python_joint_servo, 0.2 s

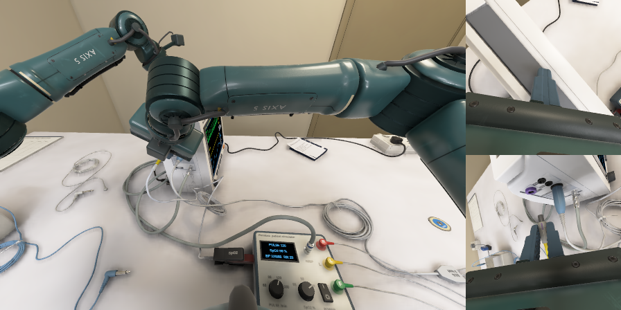R joints 112 2 -87 100 -106 68 115, 418 174 221, 51 45 -73, 0 -85 -52, 12. L joints 105 34 -78 67 -76 78 -19, 622 153 278, 38 -46 -80, -80 -59 -3, 0. Torso joints 226. Base. Camera 117 4 422, 82 4 -57, 5 -100 0
right.servo_j([1.958, 0.032, -1.526, 1.742, -1.841, 1.185, 2.011])
right.gripper.move(0.012)
left.servo_j([1.834, 0.601, -1.366, 1.165, -1.329, 1.365, -0.325])
left.gripper.move(0.000)
torso.move(0.226)
base.move(0.000, 0.000, 0.000)

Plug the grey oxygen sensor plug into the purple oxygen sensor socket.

right.servo_j([1.929, 0.000, -1.542, 1.682, -1.902, 1.146, 2.050])
right.gripper.move(0.000)
left.servo_j([1.833, 0.600, -1.368, 1.164, -1.329, 1.367, -0.324])
